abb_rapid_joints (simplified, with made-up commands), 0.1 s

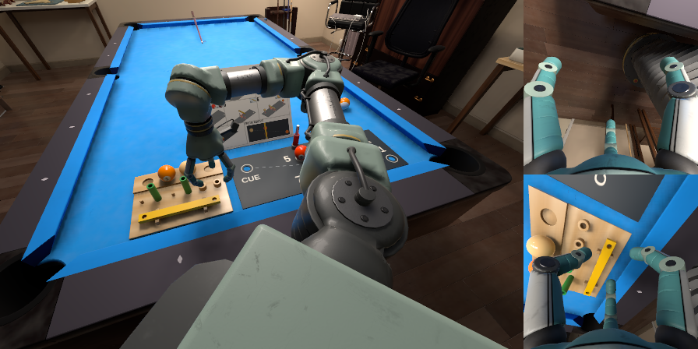R joints 96 70 -90 127 -123 114 67, 373 -338 139, 0 -1 -100, -67 74 -1, 63, tips 0 -39 146, 34 20 146, -34 20 147. L joints 117 52 -101 122 -106 110 -57, 396 239 225, 0 0 -100, 0 -100 0, 142, tips 0 82 147, 71 -41 147, -71 -41 147. Torso joints 285. Base. Head -60 47. Camera 64 -70 555, 34 -59 -73, -87 -50 0
T_ROB_R: MoveAbsJ [95.9,70.3,-90.4,126.5,-123.4,114.0,66.7], v10, fine, tool0;
T_ROB_R: g_MoveTo 63.1;
T_ROB_R: Set_thumb [0.0,-39.4,146.3];
T_ROB_R: Set_index [34.2,19.8,146.4];
T_ROB_R: Set_middle [-34.1,20.1,146.6];
T_ROB_L: MoveAbsJ [116.7,52.1,-100.9,122.0,-106.5,110.1,-57.2], v10, fine, tool0;
T_ROB_L: g_MoveTo 142.1;
T_ROB_L: Set_thumb [0.0,82.0,146.6];
T_ROB_L: Set_index [71.1,-41.0,146.5];
T_ROB_L: Set_middle [-71.1,-41.0,146.5];
Set_torso [285.4];
Set_base [0.0,0.0,0.0];
Set_head [-60.2,47.0];

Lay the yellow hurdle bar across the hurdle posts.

T_ROB_R: MoveAbsJ [94.6,59.8,-91.2,121.8,-123.2,110.9,69.8], v500, fine, tool0;
T_ROB_R: g_MoveTo 63.2;
T_ROB_R: Set_thumb [0.0,-39.0,146.3];
T_ROB_R: Set_index [34.5,19.8,146.5];
T_ROB_R: Set_middle [-34.4,19.5,146.7];
T_ROB_L: MoveAbsJ [116.6,52.2,-100.9,122.1,-106.5,109.9,-57.0], v10, fine, tool0;
Set_torso [286.5];
Set_base [0.0,-0.1,0.0];
